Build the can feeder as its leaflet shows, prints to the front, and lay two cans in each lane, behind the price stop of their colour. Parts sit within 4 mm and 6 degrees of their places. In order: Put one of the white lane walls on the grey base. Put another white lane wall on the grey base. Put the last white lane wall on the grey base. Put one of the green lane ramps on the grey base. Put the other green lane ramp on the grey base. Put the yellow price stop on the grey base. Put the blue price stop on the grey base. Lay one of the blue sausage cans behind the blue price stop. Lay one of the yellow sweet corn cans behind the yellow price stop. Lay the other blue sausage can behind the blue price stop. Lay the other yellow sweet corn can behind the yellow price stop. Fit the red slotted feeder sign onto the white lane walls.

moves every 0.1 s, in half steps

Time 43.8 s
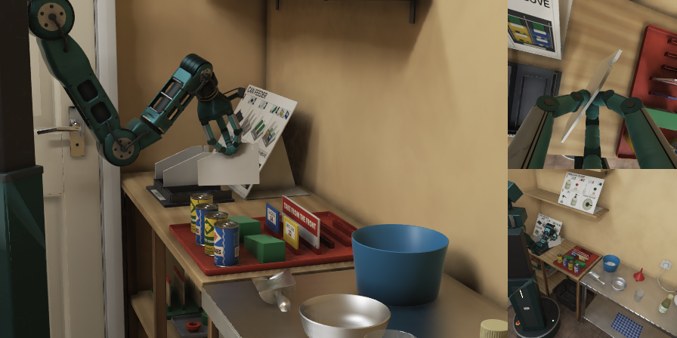C512 R485603790537593504505503400001t500488653i506503651m494503652e419593749

R407508569494456505500
R421514556496462505500
R448524537499474504500
R472528519499486502500
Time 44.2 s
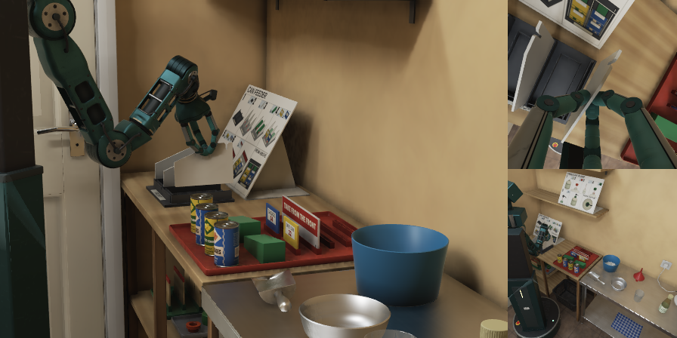C512 R469606802534594511531500405001t500488653i506503651m494503652e413595752

R488520507499494502500
hold
R500502500
hold
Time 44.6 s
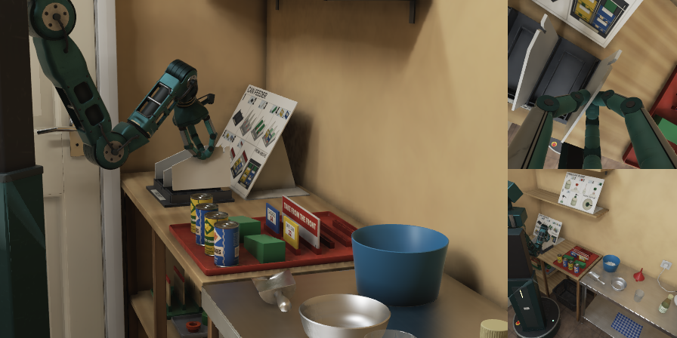C512 R467609803533594512534500406001t500488653i506503651m494503652e411595751

R501500498502500501500
R501506498506498502500
R501514496512498503500
R501518496512498503500
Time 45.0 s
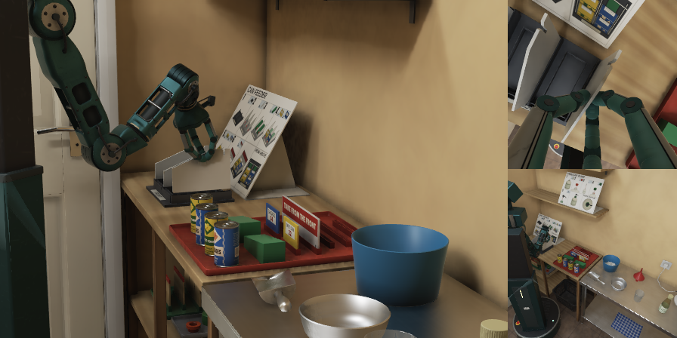C512 R467610803531594516534504406001t500488653i506503651m494503652e410596749

R501518496508498502500
R500518500
R500518500
R500510500
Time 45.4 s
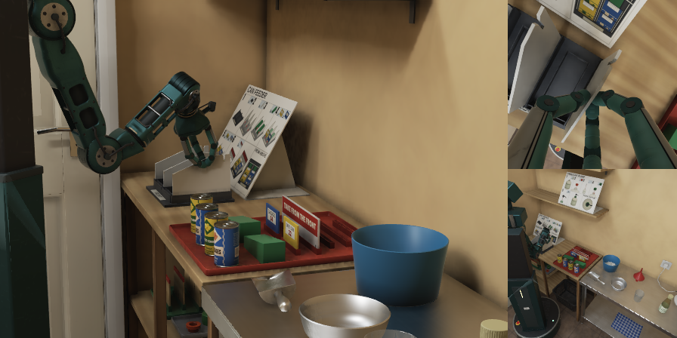C512 R467614802530593519535508407001t500488653i506503651m494503652e408597747

hold
hold
R500510500
R500520500t500511495i489494493m512493493
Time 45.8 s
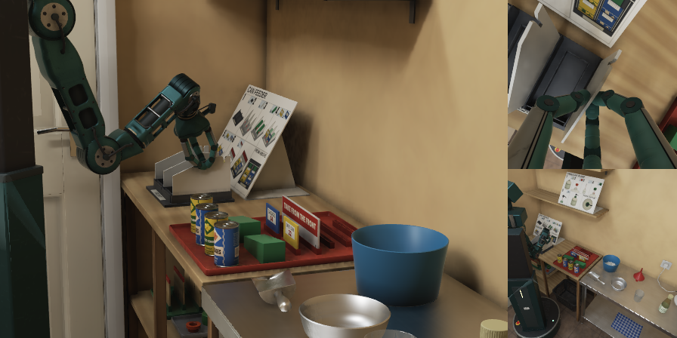C512 R467616802530593519535508407001t500488653i506503651m494503652e408597747

R500516500t500504498i496498498m504498498
R500506500t500499500i501500500m499500500
R500502500t500499500i501501500m499501500
Rt500499500i502501500m498501500
Rt500498500i502501500
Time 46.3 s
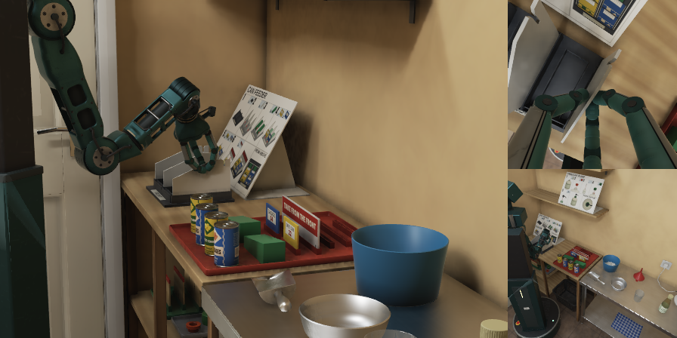C512 R467617802530593519535508407005t500485653i508504652m492505652e407598746

Rt500495499i506504500m494504500
Rt500493499i508505500m491505500
Rt500496499m493504500
Rt500501500i503502501m497502501
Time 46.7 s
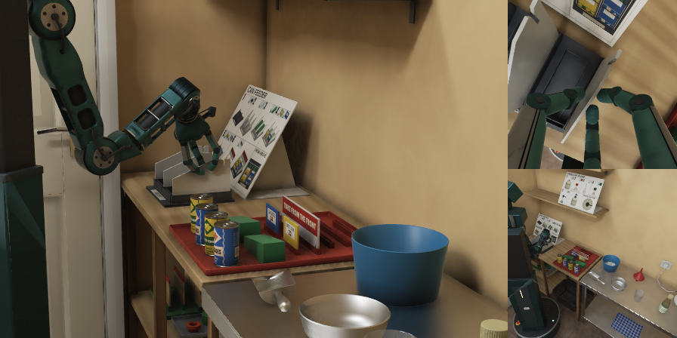C512 R467618802530593519535508407020t500479652i515508651m485509652e407598746

R500484500t500497500i506503501m495503500
R500458500t500491500i510506501m491505500
R506446487504508499500t500485500i514508500m487508500
R515450469509518498500t500483500i515509500m484509500
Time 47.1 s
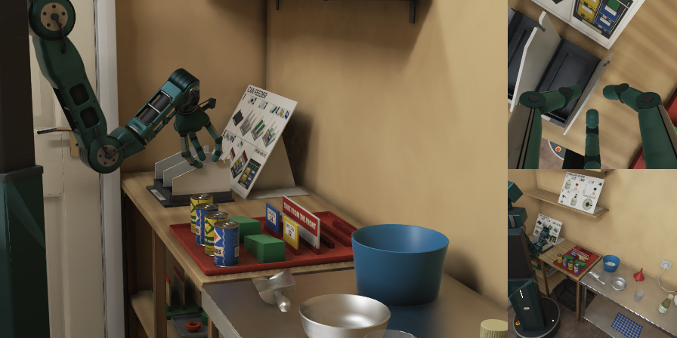C512 R468611801531593520533509406039t500471652i524514652m476514652e409597747

R522466452513528499500t500483500i516509500m484509500
R527484441514534502500t500483500i516509500m484509500
R530496438514538502500t500483500i516509500m484509500
R532504439514540502500t500483500i516509500m484509500
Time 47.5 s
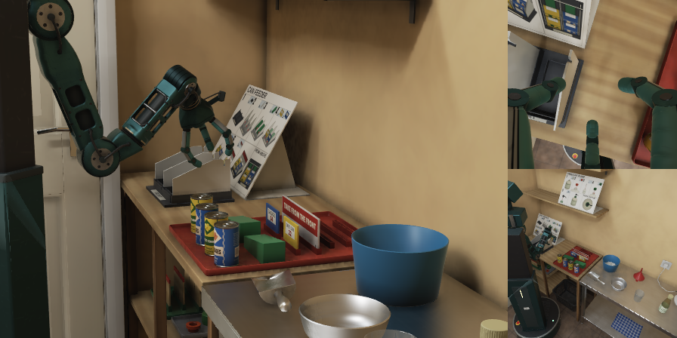C512 R473606790535591521510519402084t500449653i543525653m457525653e407598742

R532506440513538499500t500483500i516509500m484509500
R530508440513538499500t500483500i516509500m484509500
R530508438512538501500t500484500i516509500m484509500
R531508436512540501500t500484500i516509499m484509499
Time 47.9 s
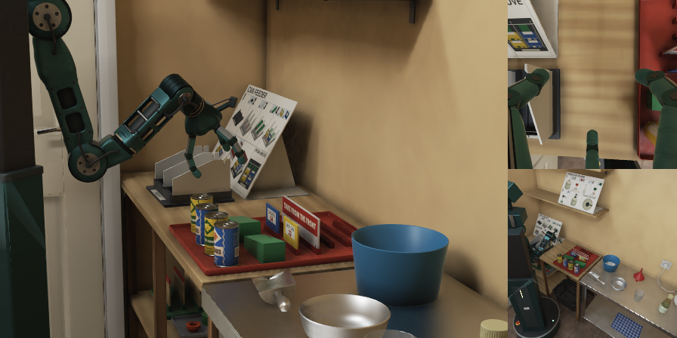C512 R480607777540589520482529406130t500427653i564537653m437536653e402600737

R530510438513540499500t500484497i515509496m485509496
R530510440513538499500t500486495i511506495m489506495
R530510438513538499500t500490495
R531510436513538499500
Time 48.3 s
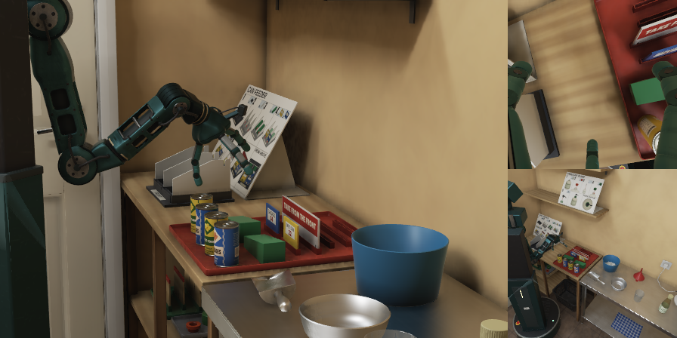C512 R487609763545588516456537418148t500408648i579545649m422545649e398601734

R531512436513538499500t500499499
R531512436513538498500
R528512437513538498500
R529512435513538499500
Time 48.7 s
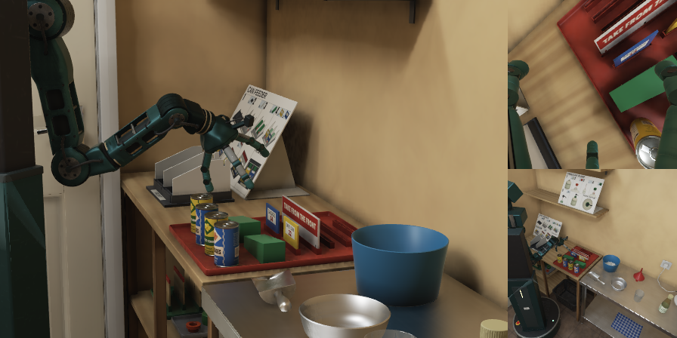C512 R493612749550586512436545438148t500407647i580546648m421546648e395601732

R529516435513538499500
R531522436513538498500
R525528449511532499500
R516530465508522500500
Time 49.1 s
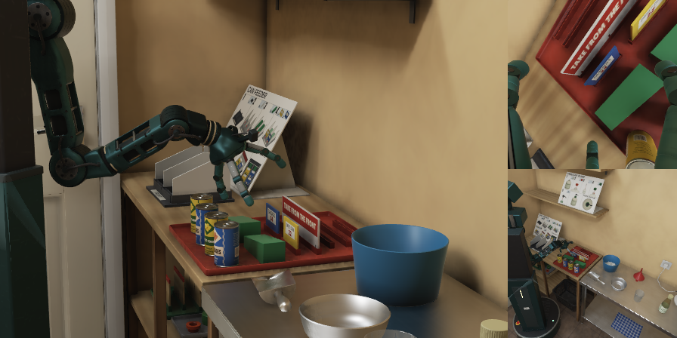C512 R499616736552585507423551462148t500407647i580546648m421546648e395601732

R509524482
R504512495500504500500
hold
hold
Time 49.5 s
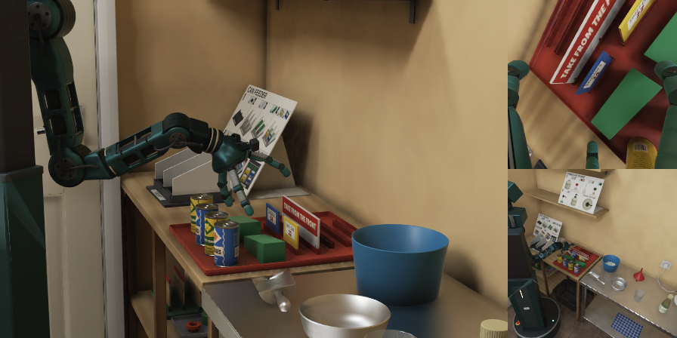C512 R501619733552585506421551467148t500407647i580546648m421546648e395601731

hold
R500518500
R500534500
R498540501
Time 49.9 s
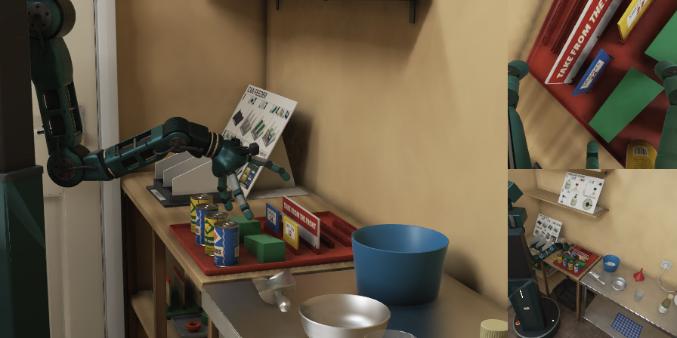C512 R500623733552585506421551467148t500407647i580546648m421546648e393601732

R499534502
R500522500
hold
hold
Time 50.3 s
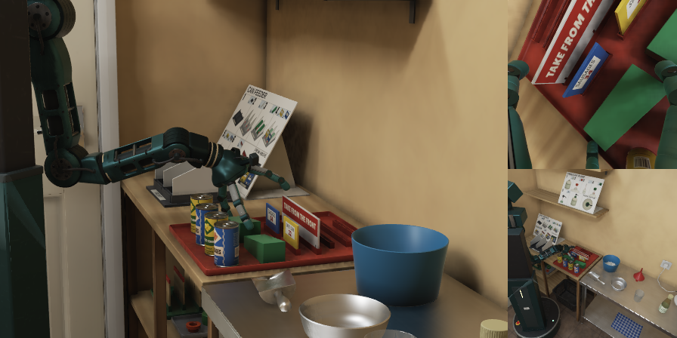C512 R500628733552585506421551467148t500407647i580546648m421546648e392602732

hold
Rt500507504i495497503m503498503
Rt500512505i490494505m508495505
Rt500509503i496498502m504497502
Rt500506502i490494504m510494504
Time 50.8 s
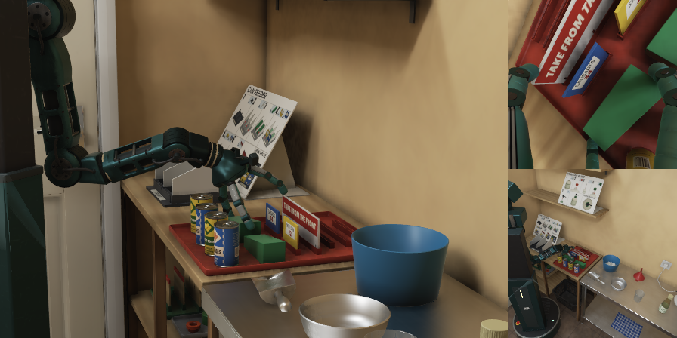C512 R500628733552585506421551466148t500417652i574543651m425543651e392602732

Rt500516504i473485506m526485506
Rt500531505i454474505m545474505
Rt500531503i451471503m550471503
Rt500484496i499499501m503498501
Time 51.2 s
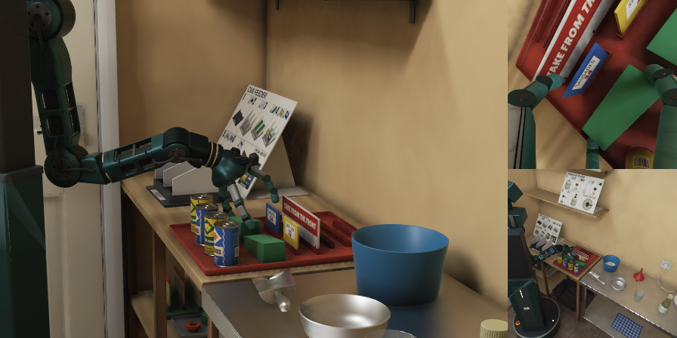C512 R500628733552585506421551466129t500448657i570541652m427542651e392602732

R499486502t500473496m504498502
R499462502m505497502
R497438510501494498500m507496502
R492424529501486496500i495497501m508496502
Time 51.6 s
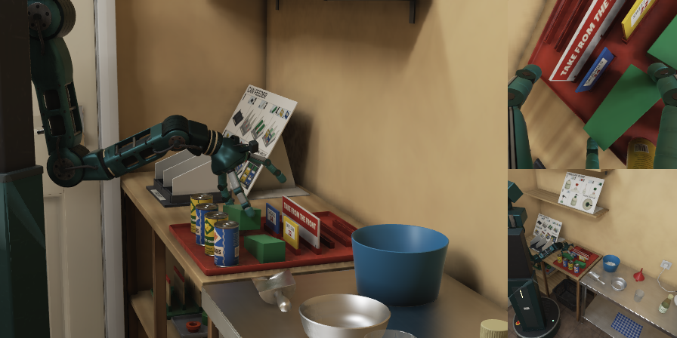C512 R500621734553585507422551465148t500419653i574543651m426543651e394601732

R482422555501476496500i494497502m508495503
R472432583502466499500i493496503
R465444600502458501500i492496503m509495503
R463448608502454501500i491495503m509495503
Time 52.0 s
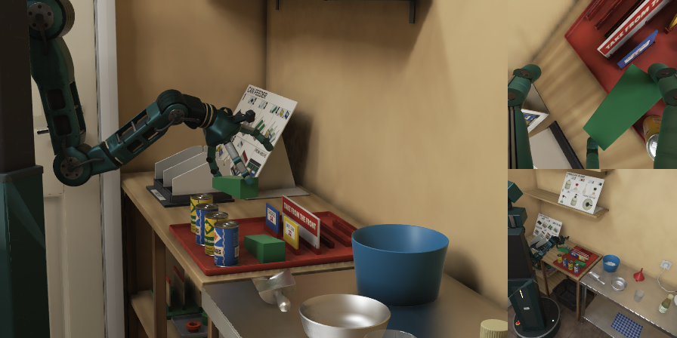C512 R495606751551584519433553449148t500419653i574543651m427542651e397601732

R462452610502452501500m510494503
R460456611501450502500i490494504m510494504
R460456611502450501500m511494504
R462458612500450500500i489494504
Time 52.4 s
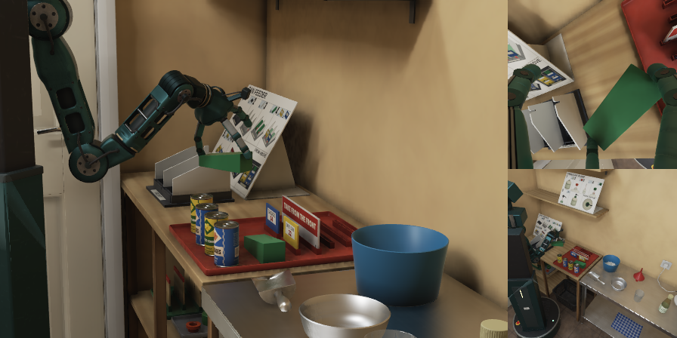C512 R485595778540584538458553427148t500419653i573542651m427542651e404600735

R461462614500450500500i488493504m512493504
R459464615499450498500m513493504
R459470615499448496500i487493504m513492504
R458476617498448493500m514492505
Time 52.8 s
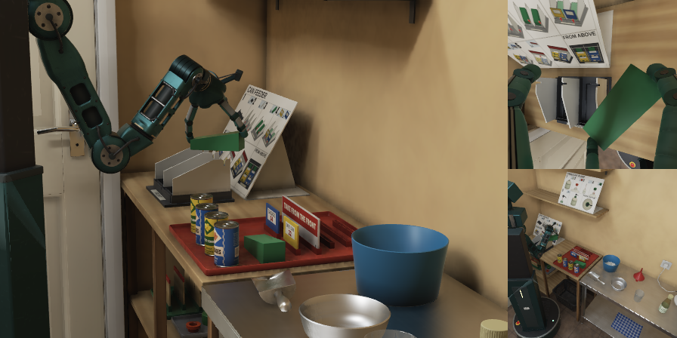C512 R477589799527584547485552416148t500419653i573542651m427542651e414596743

R456484616495448494500i486492505m515492505
R454492618495448494500
R450506617495450496500i485492505m516491505
R445518611496454501500m517490505
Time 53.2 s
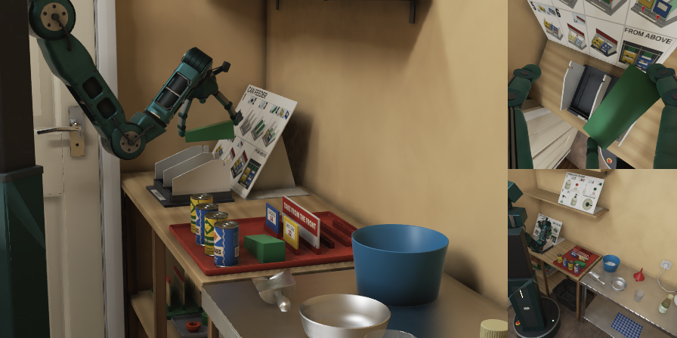C512 R466588828510585551523548415148t500419653i573542651m427542651e421590755

R436532600496462507500i484491505
R429548588501472513500m518490505
R431564566502482515500i483490505m518489505
R445576538502492515500m519489505
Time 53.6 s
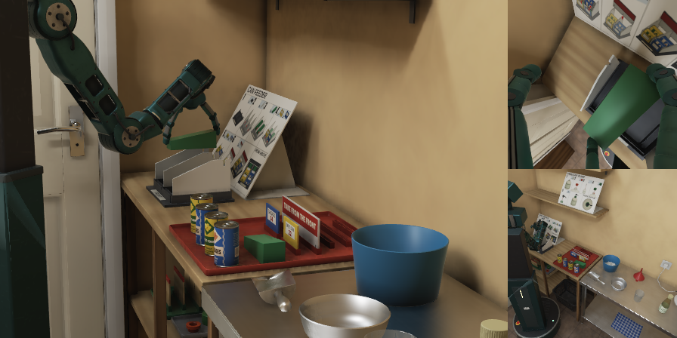C512 R451599844493586551534550420148t500419653i572542651m427542652e419589763

R464582517501496513500m520489505
R484582504i482490505
R498572501m521488505
R500560500i481489506
